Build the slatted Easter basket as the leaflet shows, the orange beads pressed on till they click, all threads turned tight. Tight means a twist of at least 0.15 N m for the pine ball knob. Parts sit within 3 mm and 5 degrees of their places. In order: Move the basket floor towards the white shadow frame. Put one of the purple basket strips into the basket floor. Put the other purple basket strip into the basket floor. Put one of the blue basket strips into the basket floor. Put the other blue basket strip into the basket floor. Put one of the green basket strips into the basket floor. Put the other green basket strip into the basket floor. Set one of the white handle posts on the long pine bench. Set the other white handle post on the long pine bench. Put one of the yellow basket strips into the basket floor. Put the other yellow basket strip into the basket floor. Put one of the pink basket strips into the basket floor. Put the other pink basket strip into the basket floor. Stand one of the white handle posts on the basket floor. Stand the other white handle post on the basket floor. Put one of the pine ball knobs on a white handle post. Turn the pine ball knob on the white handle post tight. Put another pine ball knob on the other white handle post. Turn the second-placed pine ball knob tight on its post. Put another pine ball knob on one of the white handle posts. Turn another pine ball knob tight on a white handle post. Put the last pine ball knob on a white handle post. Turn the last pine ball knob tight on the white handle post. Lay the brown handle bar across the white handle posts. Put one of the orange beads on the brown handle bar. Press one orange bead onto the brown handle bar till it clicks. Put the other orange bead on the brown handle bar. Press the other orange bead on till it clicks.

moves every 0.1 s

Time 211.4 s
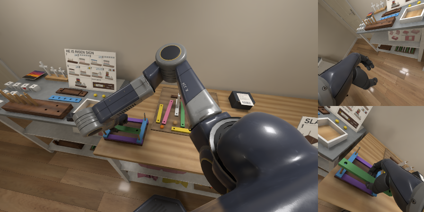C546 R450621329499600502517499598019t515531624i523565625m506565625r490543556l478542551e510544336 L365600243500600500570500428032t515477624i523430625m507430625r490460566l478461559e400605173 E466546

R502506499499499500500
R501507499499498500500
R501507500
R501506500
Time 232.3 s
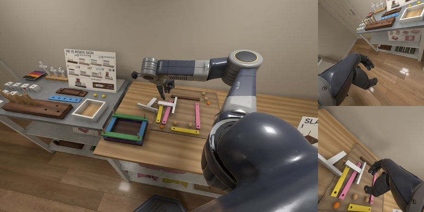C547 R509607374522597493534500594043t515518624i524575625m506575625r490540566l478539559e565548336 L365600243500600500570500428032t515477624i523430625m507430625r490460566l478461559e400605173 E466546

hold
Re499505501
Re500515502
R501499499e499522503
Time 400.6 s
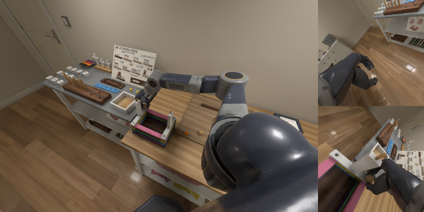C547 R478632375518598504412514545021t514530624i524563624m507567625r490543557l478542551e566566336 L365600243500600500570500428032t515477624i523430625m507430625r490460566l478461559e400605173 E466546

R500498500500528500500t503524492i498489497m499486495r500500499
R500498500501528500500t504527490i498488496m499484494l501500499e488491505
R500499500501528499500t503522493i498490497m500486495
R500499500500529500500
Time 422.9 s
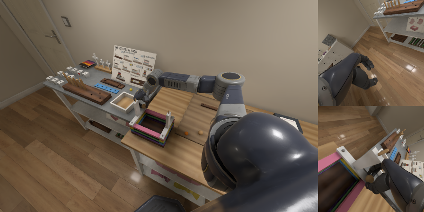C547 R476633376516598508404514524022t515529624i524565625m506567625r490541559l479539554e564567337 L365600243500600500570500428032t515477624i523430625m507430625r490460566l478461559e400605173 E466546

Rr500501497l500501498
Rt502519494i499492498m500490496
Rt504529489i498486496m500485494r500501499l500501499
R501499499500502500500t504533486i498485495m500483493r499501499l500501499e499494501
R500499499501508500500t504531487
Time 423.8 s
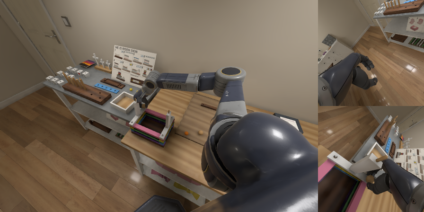C547 R476632376518598505413514548020t510530624i524563625m507567625r490543556l478542551e563562338 L365600243500600500570500428032t515477624i523430625m507430625r490460566l478461559e400605173 E466546

Rt511534485i497486495
Rt512534485
Rt513534485
R501499500501504500500
R501499500500518500500
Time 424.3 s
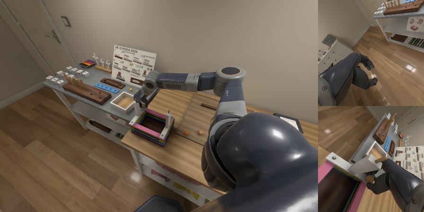C547 R476632376518598504415514551020t510530624i524563625m508567626r490543556l478542551e562562338 L365600243500600500570500428032t515477624i523430625m507430625r490460566l478461559e400605173 E466546

R500499500500530500500e486490505
R500499499500523500500t514534485m497480491
R501499499501510500500t517534485m497479491
Rt519534484
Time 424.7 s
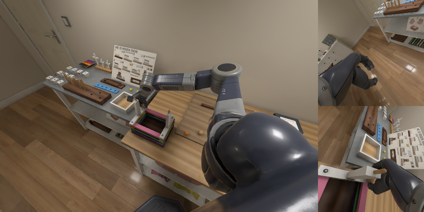C547 R476632376519598499433514573019t507531623i524561624m506568626r490543556l478542551e559559339 L365600243500600500570500428032t515477624i523430625m507430625r490460566l478461559e400605173 E466546

R501499499500501500500
Rt520534484
R501500500
Rt502524489i498488495m500476488
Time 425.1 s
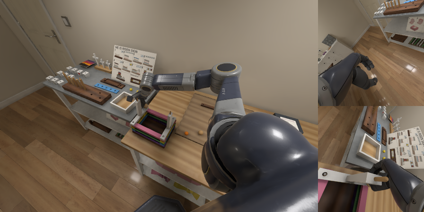C547 R476632376519598498433514573000t526551616i523558623m505553621r490543556l478542551e559559339 L365600243500600500570500428032t515477624i523430625m507430625r490460566l478461559e400605173 E466546

Rt493512495i499488496m500494498
hold
Rt496511495
Rt495503498i498492497m500503501r500499502l500499501
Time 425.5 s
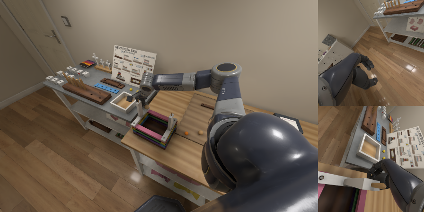C547 R476632376519598499434514574000t522553617i524559624m505550620r490543556l478542551e559559339 L365600243500600500570500428032t515477624i523430625m507430625r490460566l478461559e400605173 E466546

R501500499t494486505i499502500m501512504r500499504l501498505
R502500500t493473507i500510501m501517505r500498508
R502500501500499500500t494474506i501511501m501517504l501499507
R503500501t496476504m501510502r500500504
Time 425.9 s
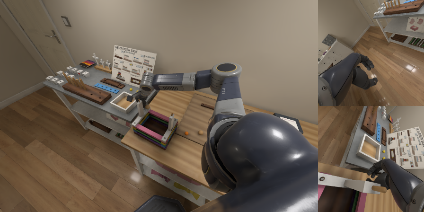C547 R476632376519598499433514573015t518537622i523567625m506566624r490541563l479539556e559560339 L365600243500600500570500428032t515477624i523430625m507430625r490460566l478461559e400605173 E466546

Rt496480503r500500502
Rt496484501r500500502
R504500501500498500500t495487501
R503500500500484500500t495492500e504497498
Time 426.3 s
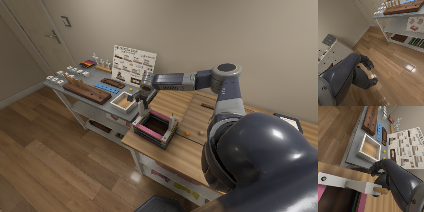C546 R476632376519598499432514572038t516517624i524570625m506570625r490541565l479539559e559560339 L365600243500600500570500428032t515477624i523430625m507430625r490460566l478461559e400605173 E466546

R502500499500469500500t495497500
R502500500499463500500t495500500
R502500500497462501500t497503500e505516498
R502500501496463501500t496505500
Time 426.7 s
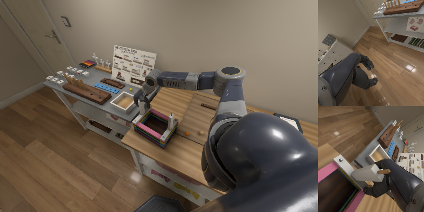C546 R476632376518598505406516530041t516514625i524570625m506570625r490541566l479539559e562563338 L365600243500600500570500428032t515477624i523430625m507430625r490460566l478461559e400605174 E466546

R501500503493462501500t496507500
R500500503489459500500t495508500
R499500502489464500500t495508499
R499501501494479501500t493509499
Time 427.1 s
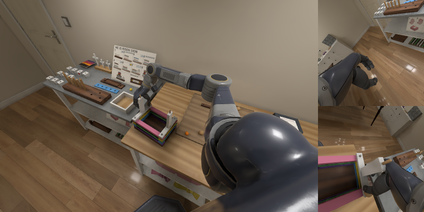C546 R476632376516599500405516474038t518517625i524570625m506570625r490541566l479539559e553571340 L365600243500600500570500428032t515477624i523430625m507430625r490460566l478461559e400605174 E466546

Rt492510498
R501500500t491510498
Rt491509498
R501499501t493501499i500502500m500503500
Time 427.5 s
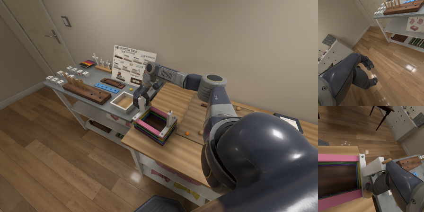C547 R476632376516599500406515468027t512528623i524570625m506570625r490541566l479539559e551571340 L365600243500600500570500428032t515477624i523430625m507430625r490460566l478461559e400605173 E466546

R501496500t497496500
R501492499t499494501
R501488499t501493501
R501486499t503494501
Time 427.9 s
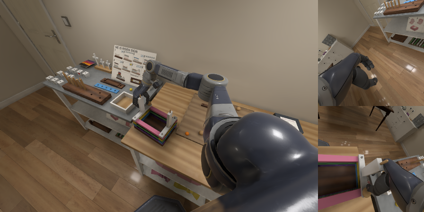C547 R476629376516599500407515468034t510524624i524572625m506573625r490541566l479539559e552570340 L365600243500600500570500428032t515477624i523430625m507430625r490460566l478461559e400605173 E466546

R501489499t504497500
R501493499t504499500
hold
hold
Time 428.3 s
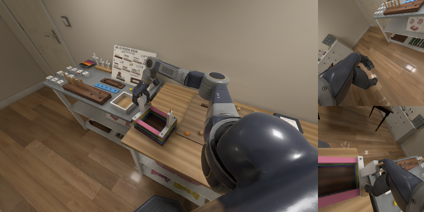C547 R476626376515599500407515468037t515521624i524572625m506573625r490541566l479539559e552569340 L365600243500600500570500428032t515477624i523430625m507430625r490460566l478461559e400605173 E466546

hold
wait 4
R501499507500504500500
R502498517502508500500
R503498528503514501500
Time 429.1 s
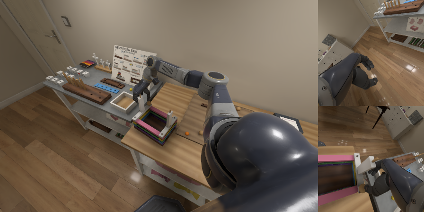C547 R476626381515599501404515476037t515521624i524572625m506573625r490541566l479539559e551569340 L365600243500600500570500428032t515477624i523430625m507430625r490460566l478461559e400605173 E466546

R504499534504520501500e498495500
R508499524506525500500
R511499507507527500500
R514500487506526500500
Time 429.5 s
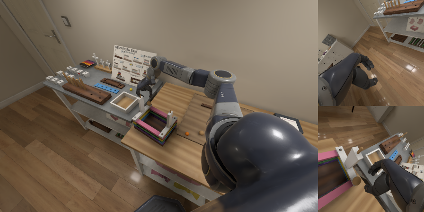C547 R479626390516599502402515510037t515521624i524572625m506573625r490541566l479539559e557566339 L365600243500600500570500428032t515477624i523430625m507430625r490460566l478461559e400605173 E466546

R515500475505522500500e535484489
R510501477504515500500
R505503486502508500500
hold
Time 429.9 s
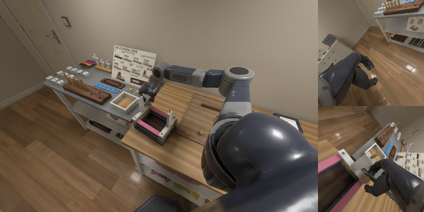C546 R483627382516599505407514534037t515521624i524572625m506573625r490541566l479539559e567561336 L365600243500600500570500428032t515477624i523430625m507430625r490460566l478461559e400605174 E466546

hold
hold
hold
hold
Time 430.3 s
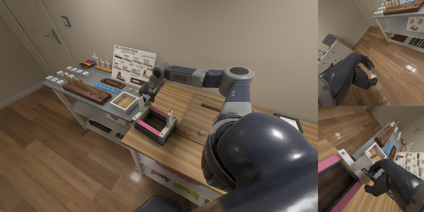C547 R483627382516599504407514534037t515521624i524572625m506573625r490541566l479539559e567561336 L365600243500600500570500428032t515477624i523430625m507430625r490460566l478461559e400605173 E466546

hold
R501499499
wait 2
R501502499t501502500i500499500m500499500
R501506500t501511498i500495499m500494498r500500499l500500499
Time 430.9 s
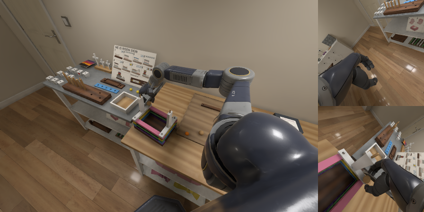C547 R484627382517599504407514534035t515522624i524572625m506572625r490541566l479539559e568561336 L365600243500600500570500428032t515477624i523430625m507430625r490460566l478461559e400605173 E466546

R501509500t500504500i500499500m500498500r500499500l500499500
R500511500t501512497i499494499m500494498r500500498l500500499
R500510499t500500501i500500501m500500501r500500501l500500501
R500506499t500495501m500501501
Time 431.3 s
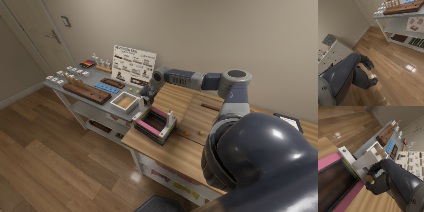C547 R483632382517599504407514534025t516529623i523568625m506568624r490540565l478539559e567564336 L365600243500600500570500428032t515477624i523430625m507430625r490460566l478461559e400605173 E466546

R501503499t499493502i501502501
Rt499494501
Rt500498500
hold
R500499499t500506500i500495500m500496500
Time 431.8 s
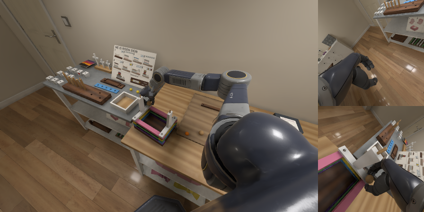C547 R484632382517599504407514534032t515523624i524569626m506570625r490540566l478539560e567565336 L365600243500600500570500428032t515477624i523430625m507430625r490460566l478461559e400605173 E466546

R500499499500501500500i500494500m500495500
Ri500494500m500495500
Rt500501500i499498500m500499500
R501500499t501507498i499497499m500496498r500500499l501500499
Rt501513496i499494498m500494497r500500497l501500497
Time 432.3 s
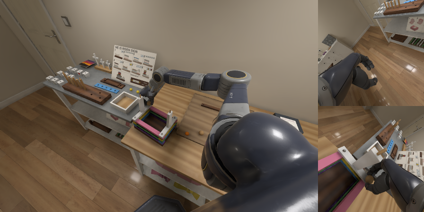C547 R483632382517599504407514535024t515527624i524565626m507567626r490540565l479539559e567564336 L365600243500600500570500428032t515477624i523430625m507430625r490460566l478461559e400605173 E466546

Rt501514496i499493498m499493497
R501499499501501500500t501510497i499495498m499494498r500500497l501500497
Rr500500497l501500498
R501499500501503500500m500494498l500500498
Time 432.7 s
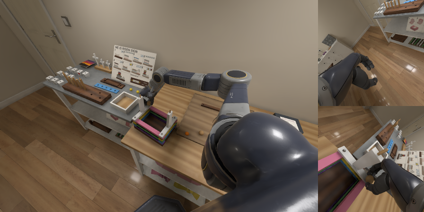C547 R483632382517598505408514536023t515528624i524564625m506567625r490540561l479539556e567564336 L365600243500600500570500428032t515477624i523430625m507430625r490460566l478461559e400605173 E466546

R501499499501504500500t501510498r500500497l500500498
R501499499501503500500
Ri499495499r500501497l500501498
Rt502511497l500501498
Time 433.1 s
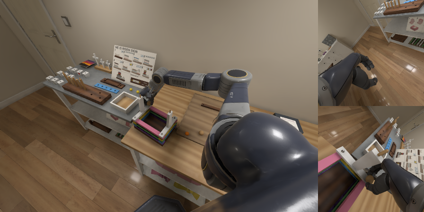C547 R483632382517598505409514539023t514528624i524564625m506567625r490541558l479540553e567564336 L365600243500600500570500428032t515477624i523430625m507430625r490460566l478461559e400605173 E466546

Rt502513497i499494499m500493498r500501498l500501498
Rt503518494i499491497m500490496r500501499
Rt504528489i498486495m500485494l500501499
R501499500500502500500t505532487i497484494m500483493r499501499e498496501
R500499500501508500500t504533486i497483494m499482492r499501499e496492502
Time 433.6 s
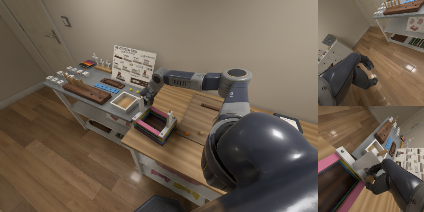C547 R483633382517598504410514542020t514530624i524563625m507567625r490542557l478541551e567563336 L365600243500600500570500428032t515477624i523430625m507430625r490460566l478461559e400605173 E466546

R500499500501514500500
R500499500501518500500i497484494r500501499
R500499500501517500500t508532486
R500499500500511500500e495493502
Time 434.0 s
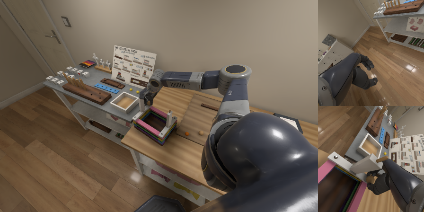C547 R483633382518598501422514562019t509530623i524560624m505567625r490543556l478541551e566560337 L365600243500600500570500428032t515477624i523430625m507430625r490460566l478461559e400605173 E466546

Rt512533486i497488495m500481492
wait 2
R501499500t507518495i498494498m500490496
R502499500t499500500i500499500m499500500
Rt500499500i500501500m499501500
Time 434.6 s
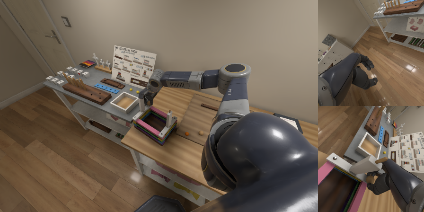C547 R483633382518598501423514563020t509529624i524560625m506568625r490543556l478541551e565559337 L365600243500600500570500428032t515477624i523430625m507430625r490460566l478461559e400605173 E466546

Rt500498500i500502500m499502500
R502500501t501497500i500504500m500503500
R503500501500499500500t502494500i500507500m500505500r500499502l500499502
Rt504495500i499508500m501503500r500497503l500499504
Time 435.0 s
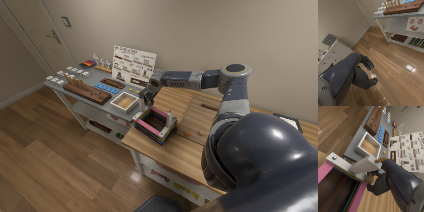C547 R484633382518598501423514562029t509525624i525565625m505571626r490543556l478541552e565559337 L365600243500600500570500428032t515477624i523430625m507430625r490460566l478461559e400605173 E466546

R501499499500497500500t505498501i499507501m501499500r500498506l500499503
R500499498499484500500i499503501r500499504l501499505
R500499498497471501500l501499504
R501500499495464501500t501501500i500499500r500500502l501499504
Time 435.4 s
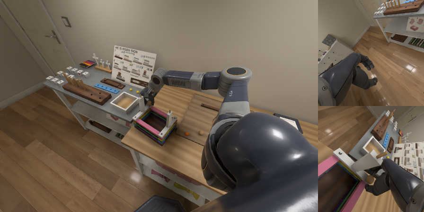C546 R484633382518598503411515543033t514523625i524571626m506571625r490540562l479539557e567563336 L365600243500600500570500428032t515477624i523430625m507430625r490460566l478461559e400605173 E466546

R500500500492461501500r500500502l500500502
R499499500489460502500t501500500r500500502e473528507
R499499500490468501500r500500502l500500501
R500500499494483500500r500500502
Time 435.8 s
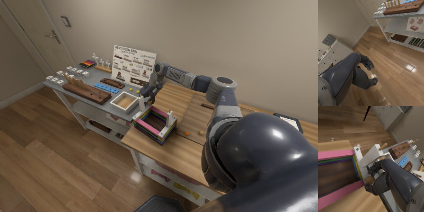C547 R483632382515599497402515488033t515523625i524571626m506570625r490540564l478539559e558573338 L365600243500600500570500428032t515477624i523430625m507430625r490460566l478461559e400605173 E466546

hold
Rr500500501
Rt500501500
hold
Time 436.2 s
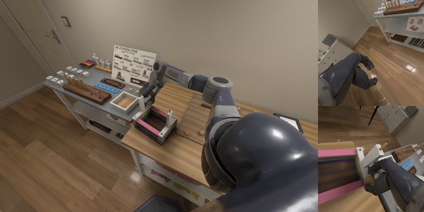C547 R483632382515599496402515483033t515523625i524571626m506570625r490540566l478539560e556573339 L365600243500600500570500428032t515477624i523430625m507430625r490460566l478461559e400605173 E466546

R501500500
R502500501
R503499501
R503499500
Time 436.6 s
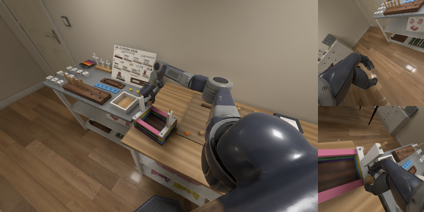C547 R484632383516599496402515484033t515523625i524571626m506570625r490540566l478539560e556573339 L365600243500600500570500428032t515477624i523430625m507430625r490460566l478461559e400605173 E466546

hold
hold
hold
R501499499501500501500t500506500i500494500m500495500
hold
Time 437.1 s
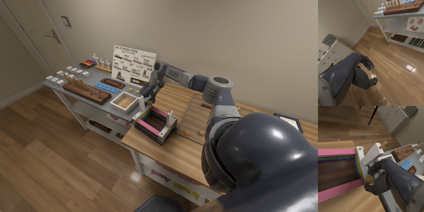C547 R484632383515599497402514484031t515524625i524570626m506570626r490540566l478539560e557573338 L365600243500600500570500428032t515477624i523430625m507430625r490460566l478461559e400605173 E466546

Rt500506500i500494500m500494500
R501500500t500501500i500494500m500499500
Rt500503499i500498499m500498499
R501500499t500509498i499496499m500495498r500500499l501500499
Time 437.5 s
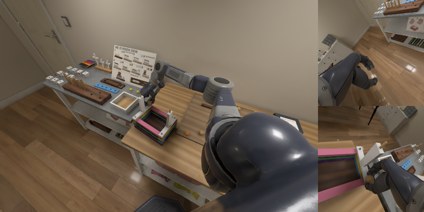C547 R485632383515599497402514484024t516527625i524565626m506567626r490540566l478539560e557573339 L365600243500600500570500428032t515477624i523430625m507430625r490460566l478461559e400605173 E466546

Rt501515496i499495498m500493497r500500497l501500497
R501500499501501500500t500513497
R501499499501503500500r500500497l501500497
R501499499501504500500r500500497l501500497
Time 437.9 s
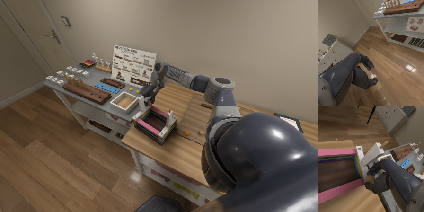C547 R484632383515599498402514486022t515528625i524564625m507566625r490540563l479539557e558573338 L365600243500600500570500428032t515477624i523430625m507430625r490460566l478461559e400605173 E466546

R501499499501503500500
Rr500500497l500500498
Rt502512497r500501497l500500498
hold
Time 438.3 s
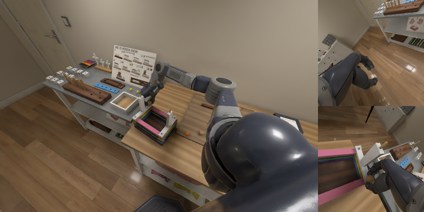C547 R485632383515599498402515489022t515529625i524564625m507567625r490540559l479539553e559573338 L365600243500600500570500428032t515477624i523430625m507430625r490460566l478461559e400605173 E466546

Rt502514496i499494498m499492497r500501498l500501498
Rt503522493i498490497m499489496r499501499
R501499500501502500500t503525491i498488496m499487495r499501499
R501500499503508500500t503525491m499486495r500501499l500501499
R500499499506514500500t503526490i498487496r500501499
